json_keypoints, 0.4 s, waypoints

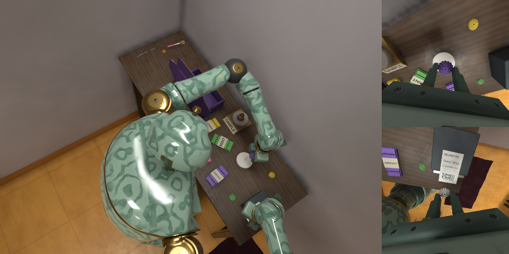R 362 -178 160, 0 0 -100, 71 -71 0, 23. L 474 78 100, 0 0 -100, -25 -97 0, 35. Base. Camera 39 -197 1200, 15 38 -91, 98 -19 8
{"right": {"points": [362.4, -177.9, 280.3, 347.1, -163.0, 160.3, 377.6, -193.3, 160.4]}, "left": {"points": [473.9, 77.9, 219.9, 467.0, 51.8, 99.8, 480.7, 104.7, 100.0]}, "base": [0.0, 0.0, 0.000]}

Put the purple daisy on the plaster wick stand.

{"right": {"points": [362.1, -177.5, 280.5, 348.9, -164.7, 160.5, 375.4, -191.0, 160.6]}, "left": {"points": [454.9, 83.3, 201.6, 448.2, 58.5, 81.6, 461.3, 108.7, 81.7]}, "base": [-0.1, -0.1, 0.000]}
